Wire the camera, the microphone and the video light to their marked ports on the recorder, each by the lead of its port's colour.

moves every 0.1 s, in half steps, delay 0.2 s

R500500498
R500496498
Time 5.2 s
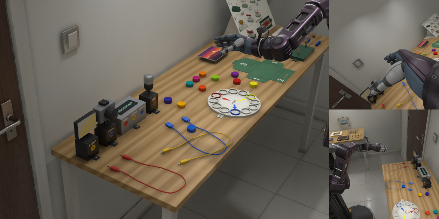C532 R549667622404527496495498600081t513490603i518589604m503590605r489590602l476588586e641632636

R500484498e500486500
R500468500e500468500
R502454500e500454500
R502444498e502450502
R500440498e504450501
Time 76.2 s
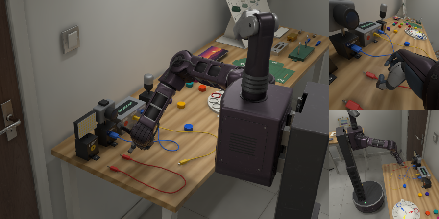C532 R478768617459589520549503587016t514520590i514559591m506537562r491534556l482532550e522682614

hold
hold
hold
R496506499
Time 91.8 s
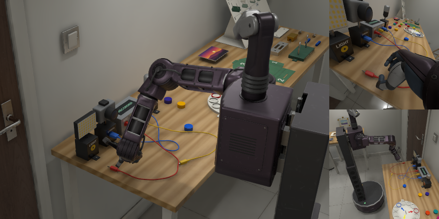C532 R468769598460589522549500587016t514519590i514560592m505536562r492534556l482533550e505680596

hold
hold
R497504501
R492512506
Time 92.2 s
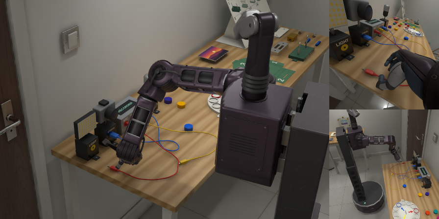C532 R468770597460589523550500587016t514519590i514560592m505536562r492534556l482533550e505681595

R484524510501498498500
R479530512
R480536510
R480534508
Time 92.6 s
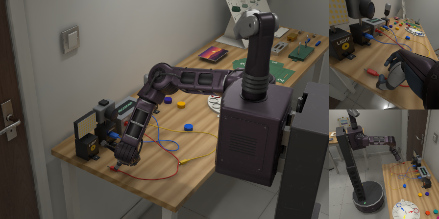C532 R466773599461589522549500587016t514519590i514560592m505536562r492534556l482533550e505683594

R486530506e506538494
R490522505e509534499
R494516504
R495508503
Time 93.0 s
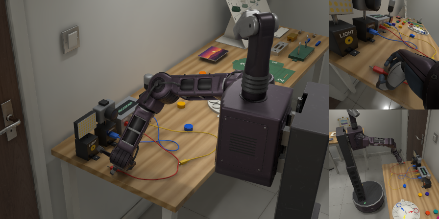C532 R462780601461589522549500587016t514519590i514560592m505536562r492534556l482533550e505690591

R498504499
hold
hold
hold
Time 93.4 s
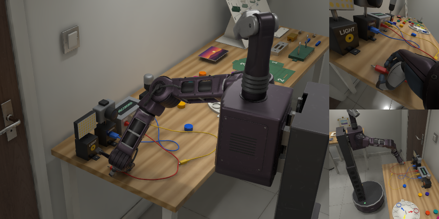C532 R462782602461589522549500587016t514519590i514560592m505536562r492534556l482533550e506694591

Rt501505500i500495500
hold
Ri500495500
Ri501494500
Rt500501500
Rt500502500i501494499
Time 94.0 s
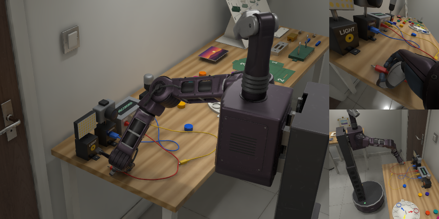C532 R462782602461589522549500587009t515524590i514555592m505536562r492534556l482533550e506694591

Rt500503500i501494499
Rt500503500i500495500
Rt500504498i500495497
Rt502516491i503485489m500500498r500500498l500500498
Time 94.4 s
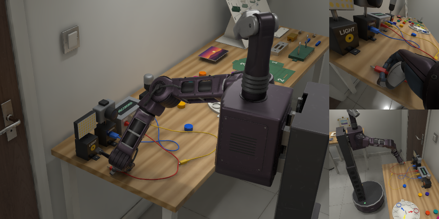C532 R462782602461589522549500587004t515526591i516549592m505536562r492534556l482533550e506694591

Rt504525483i506478480m500500497l501500498
Rt504527480i506476477r500500497
R501496496t504529479i507474476m500500497l501501498
R501490496r500500498l500500498
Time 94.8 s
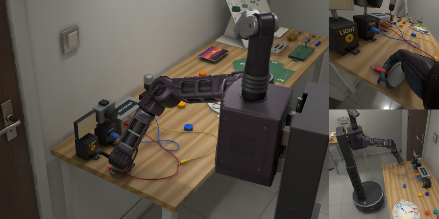C532 R462782602461589522549500587003t515526590i515548592m505536561r492534555l482533549e506694591

R501482498t504528478m500500497r500500498l500500498
R501474498i507473475r500500498l500500498
R501466498
R501460496i507473474m500500497r500500498l500501498
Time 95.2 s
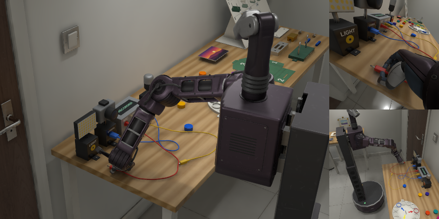C532 R462780602461589522549500587002t515528591i515549593m505536557r492534552l482533546e506692592

R501466496
R501480498
Rm500501499r500501498l500501499
R501498498
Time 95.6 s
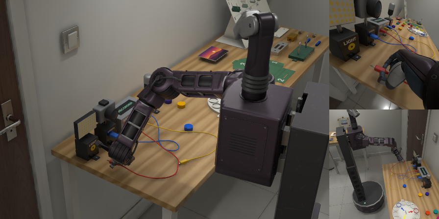C532 R462774602461589522549500587002t515528591i515549593m505536554r492534549l482534544e506687594

hold
Rm499496505r499501500l502497503
hold
Rm500496505
Rm500496505
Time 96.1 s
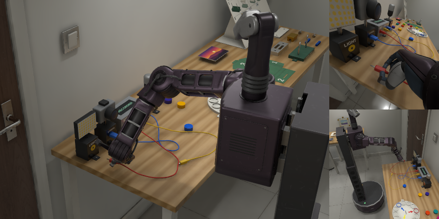C532 R462773602461589522549500587002t515528591i515549593m505536554r492535548l482534544e506687595

Rm500496505
Rm500497504r500500499
Rm500499502
hold
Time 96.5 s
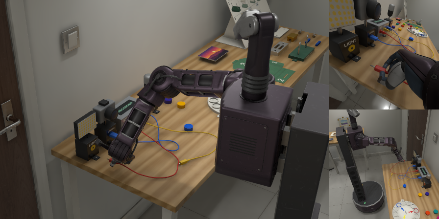C532 R462773602461589522549500587000t515528591i515549593m505531561r491535548l483532546e506687595

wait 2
R503488503499500502500
R509474511497502503500
R515452524492504506500
R523434535489504507500
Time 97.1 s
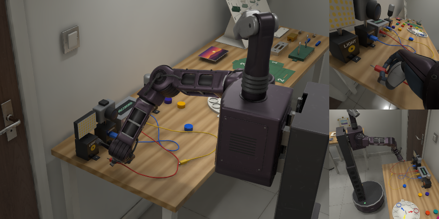C532 R462772602460589522549500587000t515528591i515549593m505529564r492535548l483532546e506686595

R527418546487504508500
R532410552484506510500
R532406552484508510500
R530406550484506510500
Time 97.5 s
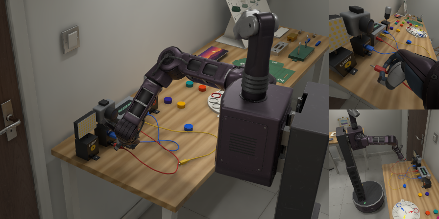C532 R466759610456589516551509585000t515528591i515549593m505529564r492535548l483532546e512675606

R529412547486506510500
R526422542489506509500e571448540
R519440531492504506500
R512460521492502504500
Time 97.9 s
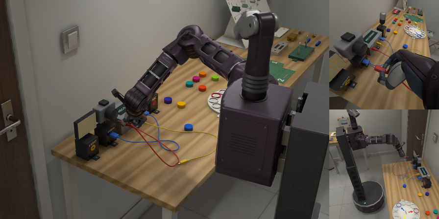C532 R472741620451587509554522582000t515528591i515549593m505529564r492535548l483532546e527662618

R506480508
hold
hold
hold
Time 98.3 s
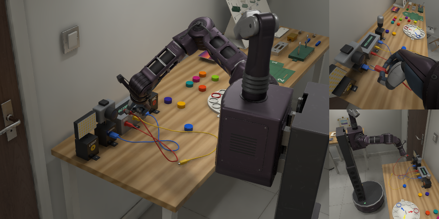C532 R474734624449586506554527580000t515528591i515549593m505529564r492535548l483532546e536656622

B499498501
B497490502
B495479503
B493468505
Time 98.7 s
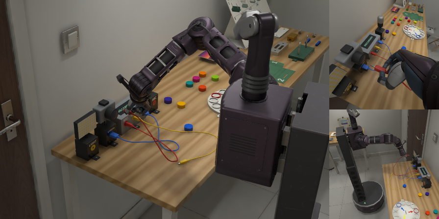C532 R474734624449586506554527580000t515528591i515549593m505529564r492535548l483532546e536656623

R506500506 B490459507
B488451508
B487446509
B487443510
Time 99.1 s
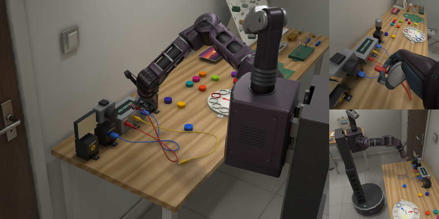C532 R481735634449586505553527581000t515528591i515549593m505529564r492535548l483532546e542656632

B486442510
B486443509
B487447509
B489454508
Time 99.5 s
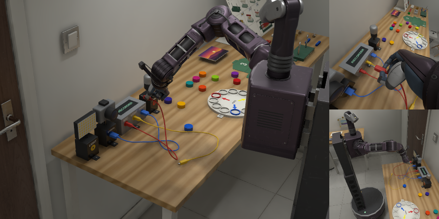C532 R492735651449586504551527582000t515528591i515549593m505529564r492535548l483532546e552656650

B491462507
B494472504
B496482503
B498492501
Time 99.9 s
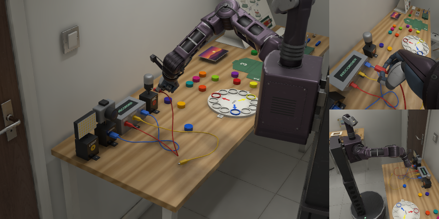C532 R500734665448586503549527583000t516528591i515549593m505529564r492535548l483532546e561656666

hold
hold
hold
hold
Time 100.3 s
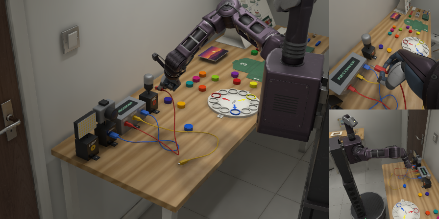C532 R501734667448586503548527583000t516528591i515549593m505529564r492535548l483532546e563656670

hold
hold
hold
R501500496
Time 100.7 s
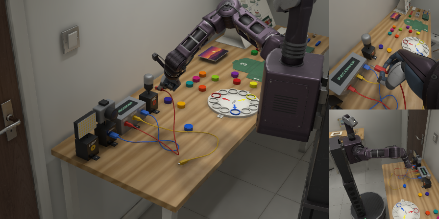C532 R502735667448586503549527583000t516528591i515549593m505529564r492535548l483532546e563656670

R503512499
R505528504501500498500
R510550513502500494500
R515570523505500493500
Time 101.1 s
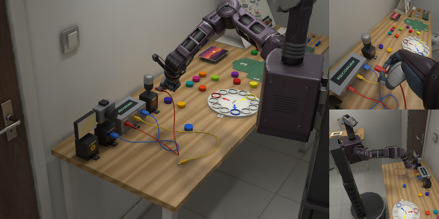C532 R502736667448586503548527583000t516528591i515549593m505529564r492535548l483532546e563657670

R519582540510502491500
R523588556513504488500
R525586568518506488500
R527582573520506488500
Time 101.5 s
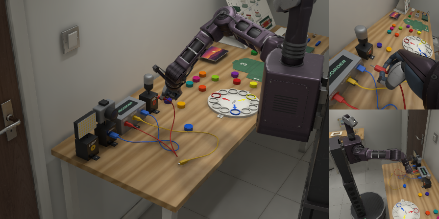C532 R504750673453588507550521584000t516528591i515549593m505529564r492535548l483532546e561664670

R526574571520506488500e508580501
R523566565517506490500e511576500
R519550550514504493500
R512532530509502495500
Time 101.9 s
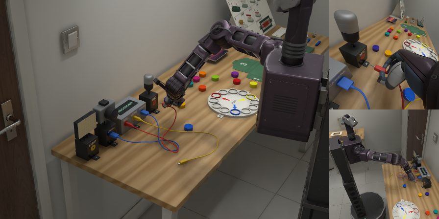C532 R509766688461590519555506583000t516528591i515549593m505529564r492535548l483532546e559676669

R506514511
hold
R501498498
hold
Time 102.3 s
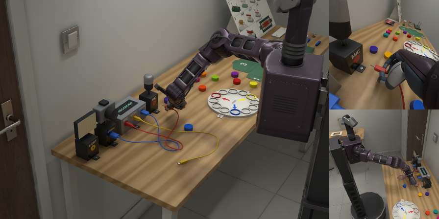C532 R511772694465590524556500583000t516528591i515549593m505529564r492535548l483532546e559684668

hold
R496498500
R489498506502498501500
R480498513502496501500e501516496
R472498517e502522494
R473498519500496500500e500518494
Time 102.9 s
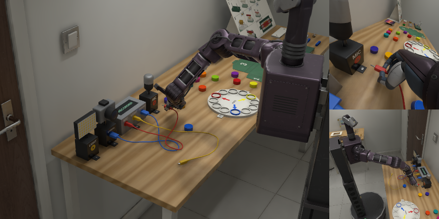C532 R510772695464590524556500583000t516528591i515549593m505529564r492535548l483532546e559685668

R474498516
R482498512
R489498506
hold
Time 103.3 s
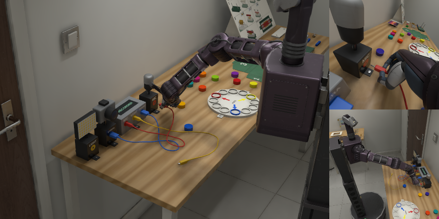C532 R506772698464590523554500584000t516528591i515549593m505529564r492535548l483532546e558688666

hold
hold
R501498498
R499498497500502500500
R496498499
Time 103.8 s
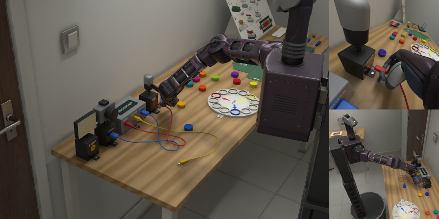C532 R504772699464590523554500584000t516528591i515549593m505529564r492535548l483532546e557689665

R496498500
R495498502
R495498502
hold
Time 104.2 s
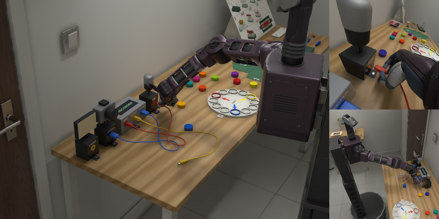C532 R503772700464590523554500584000t516528591i515549593m505529564r492535548l483532546e557689665

R498498499
hold
hold
hold
R496498500500502500500
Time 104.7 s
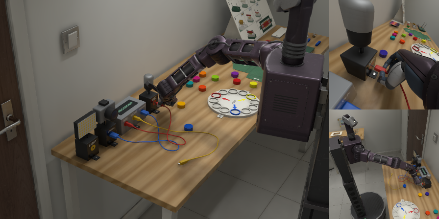C532 R502772700464590523554500584000t516528591i515549593m505529564r492535548l483532546e556690664

R493498501500506500500
R490498503500508500500
R490498503500508500500
R491498501500506500500
R491498501502506501500
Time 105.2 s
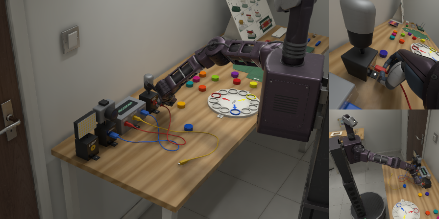C532 R501772701465590524557500582000t516529591i515549593m505529564r492535548l483532546e555691663

hold
R493498501500502500500
hold
hold
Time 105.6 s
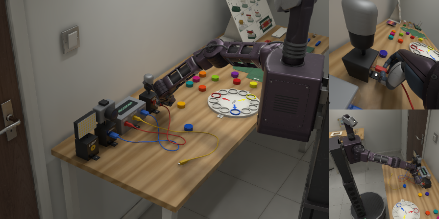C532 R501772701466590526560500580000t514529590i515550593m505529564r492535548l483532546e553692661

hold
Rm500500508l499500500
hold
Rm500500508
Rm500500505
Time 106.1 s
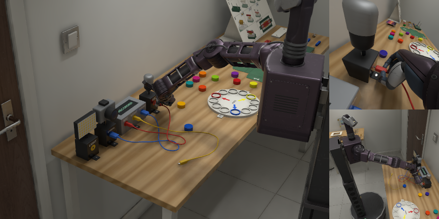C532 R500772701466590526560500580000t514529590i515550593m505528566r492535548l483532546e553692661

Rm500500508
Rm500502509
hold
hold
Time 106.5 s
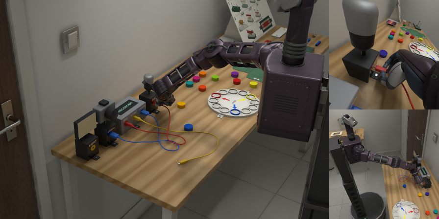C532 R500772701466590526560500580000t514530590i515550593m505527572r492535548l482532546e553692661

Rm500503502
Rm499505502
Rm499506503
Rm499506505
Rm500505508
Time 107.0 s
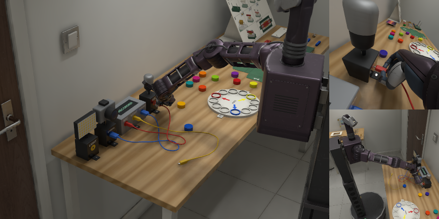C532 R500772701466590526560500580000t514530590i515551593m505527573r492535548l482532546e553692661

Rm501504510
R494498500
R491498501502502501500m500499502
R488498502m499498502
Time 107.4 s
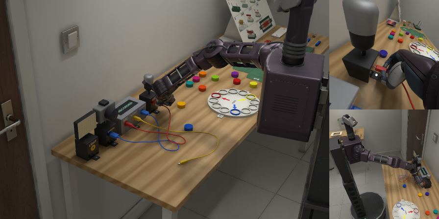C532 R500772701466590526560500580000t514531590i515552593m505529573r492535548l482532546e553692661

R488498504499504502500m498498503
R484500507m498499504
R484500509500504500500m499501504
R484500507m501503505
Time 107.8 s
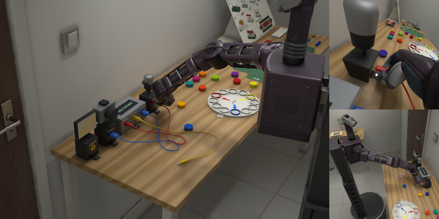C532 R500772701466590527562500579000t514531590i515551593m504526574r492535548l482532546e552693660

R483500506502504501500
hold
hold
hold
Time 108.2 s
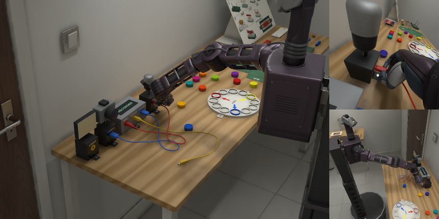C532 R499772702467590527564500577000t514531590i515551593m504526574r492535548l482532546e551694658

R487500506498496499500t504520485i505475482m500502501
R490500503498492499500t502508496i502490496m500501500
R495500502500490500500t500499500i500501500m500500501
R498500499500488500500t500497500i499503500m500500501
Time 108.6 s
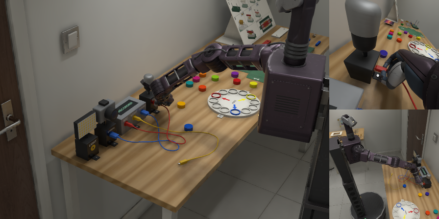C532 R499772702467590528564500577000t513531590i515551593m504526573r492535548l482532546e551695657

R499498497500490500500t500495500i499506500
R499498497500492500500t500487500i498511498m501504495r500499503l500500501
R499498497t500490501i499506498m501507494
R501498498t501495500m501508493r500499506l500501503
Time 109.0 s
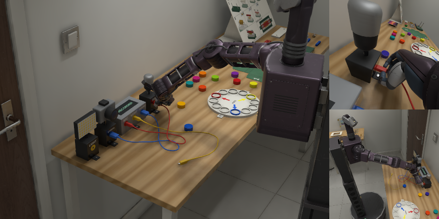C532 R499772702465590525558500581002t513527590i514556594m504526572r492535548l482532546e553692661

R504492495500502500500i501499499m500506496
R510484491500504500500i500499500l501501502
R519470486499506502500i500499500m500502498r500500502l501500501
R525456480499506502500l501500501
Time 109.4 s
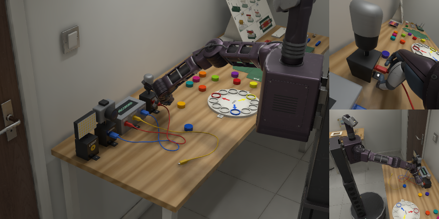C532 R499771701465590525558500582016t514519590i514560591m505535564r492534554l482533548e553691661

R536440474496500505500l500500501
R547428469493492508500
R554424468489484511500
R551426469487478512500
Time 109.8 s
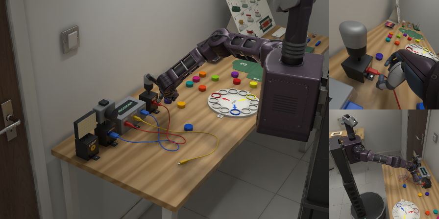C532 R504762697463590524559503581016t514519590i514560592m505536563r492534555l482533550e558684667

R541442473489480511500
R527462481493486508500
R513480488497492503500
hold
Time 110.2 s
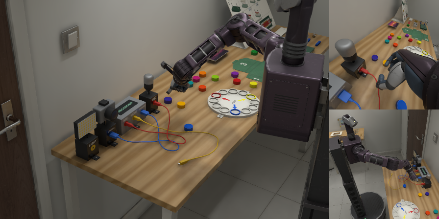C532 R513749692454588513548513587016t514519590i514560592m505536563r492534555l482533550e575673677

R501498498
hold
hold
hold
hold
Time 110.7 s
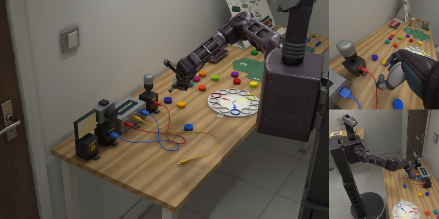C532 R514748691453588511546514588016t514519590i514560592m505536563r492534555l482533550e579672679

B496499506
B490498516
B482495528
B474493539
B467491550
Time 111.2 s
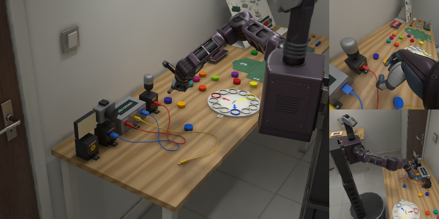C532 R512748688453588509543514589016t514519590i514560592m505536563r492534555l482533550e578672678

B462489559
B457487567
B454486572
B450485578
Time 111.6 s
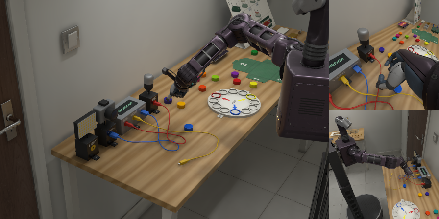C532 R510748672452588502530514595016t514519590i514560592m505536563r492534555l482533550e576672673

B448484581
B447483583
B449483581
B450484578
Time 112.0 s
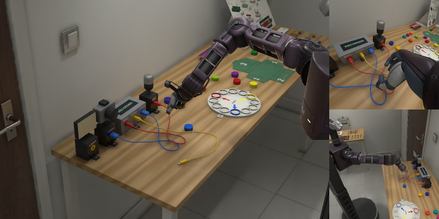C532 R509748648453588491507514599016t514519590i514560592m505536563r492534555l482533550e573672663

B453486574
B456487569
B461488561
B466490553
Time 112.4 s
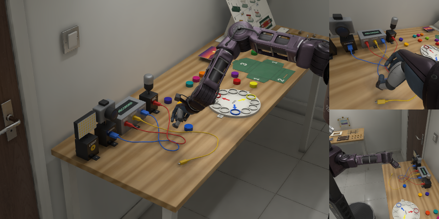C532 R513748624456588481485514598016t514519590i514560592m505536563r492534555l482533550e573672653

B472493543
B480495532
B487497520
B495498509
